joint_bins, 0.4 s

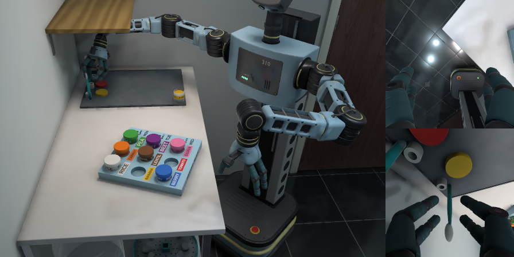R joints 79 96 -79 64 -60 70 33, 434 -651 924, 54 21 -82, -35 94 0, 33, tips 19 -25 131, 19 25 131, -19 25 131, -19 -25 131. L joints 88 44 -74 85 -93 104 -50, 532 237 949, 0 0 -100, 0 -100 0, 112, tips 19 66 131, 19 -66 131, -19 -66 131, -19 66 131. Torso joints 608. Base. Camera 1218 635 1676, -61 -53 -58, -67 74 2

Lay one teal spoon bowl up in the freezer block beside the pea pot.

126 108 131 120 119 121 138 76 128 128 128 128 128 128 128 128 128 128 128 128 128 128 128 128 128 128 128 255 128 128 128 128 128 128 128 128 128 128 128 128 128 128 128 128
